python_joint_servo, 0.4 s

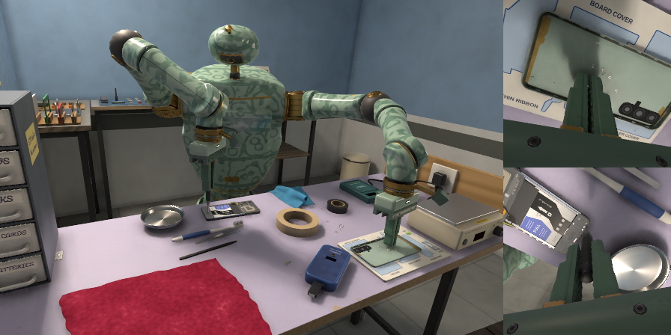R joints 146 13 -129 95 -74 75 153, 553 -72 105, 1 -1 -100, 92 -40 2, 11. L joints 122 40 -121 62 -97 85 25, 683 369 24, 7 2 -100, 53 -85 2, 2. Torso joints 139. Base. Camera 1282 -34 419, -94 9 -34, 8 100 5
right.servo_j([2.554, 0.225, -2.248, 1.656, -1.295, 1.309, 2.676])
right.gripper.move(0.011)
left.servo_j([2.136, 0.694, -2.116, 1.086, -1.689, 1.478, 0.438])
left.gripper.move(0.002)
torso.move(0.139)
base.move(0.000, 0.000, 0.000)

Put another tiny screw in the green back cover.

right.servo_j([2.555, 0.224, -2.249, 1.655, -1.294, 1.312, 2.674])
right.gripper.move(0.000)
left.servo_j([2.136, 0.695, -2.116, 1.084, -1.689, 1.480, 0.435])
left.gripper.move(0.008)
